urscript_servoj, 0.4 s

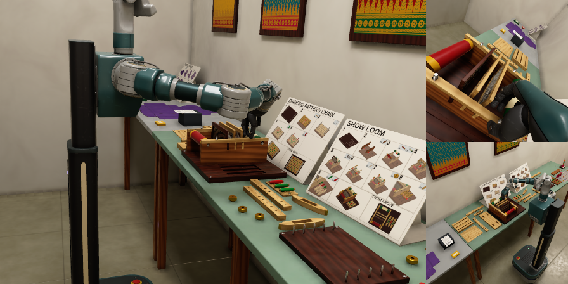R joints 81 37 -83 84 112 -67 -51, 553 -33 940, -4 1 -100, -3 100 1, 25, tips 15 27 124, 23 67 125, 6 67 125, -10 40 66, -22 39 59. Torso joints 674. Base. Camera -182 -1612 1348, 33 91 -25, 94 -33 5
servoj([1.4162, 0.6438, -1.4484, 1.4622, 1.9582, -1.1692, -0.8860])
rq_move(189)
set_thumb([0.015, 0.027, 0.124])
set_index([0.023, 0.067, 0.125])
set_middle([0.006, 0.067, 0.125])
set_ring([-0.010, 0.040, 0.066])
set_little([-0.022, 0.039, 0.059])
set_torso([0.674])
set_base([0.000, 0.000, 0.0000])

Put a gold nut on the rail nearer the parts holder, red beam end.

servoj([1.4279, 0.6443, -1.4442, 1.4636, 1.9640, -1.1803, -0.8781])
rq_move(188)
set_thumb([0.015, 0.025, 0.125])
set_index([0.023, 0.070, 0.126])
set_middle([0.006, 0.065, 0.124])
set_ring([-0.010, 0.041, 0.065])
set_little([-0.021, 0.039, 0.059])
